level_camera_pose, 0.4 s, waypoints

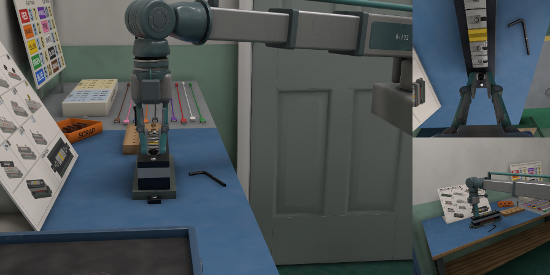R -98 274 987, 0 100 0, 100 0 5, 19. Base. Camera 1217, 0 25 97, 100 0 0
R475568497500600500600500505019 B500500500

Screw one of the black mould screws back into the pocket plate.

R475568497500600500535500594019 B499500500
